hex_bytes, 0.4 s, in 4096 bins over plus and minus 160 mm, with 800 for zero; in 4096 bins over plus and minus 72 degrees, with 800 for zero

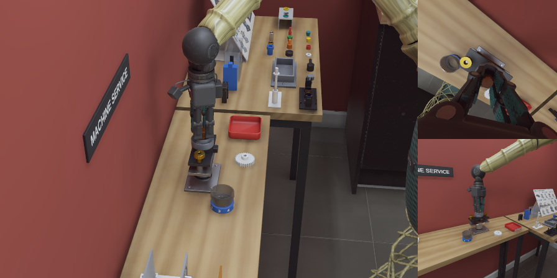R -24 843 1294, 0 100 2, -18 -2 98, 21. Camera 1002, 0 56 83, 100 1 0

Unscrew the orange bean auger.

8027F17FD7FB7FF26FD78
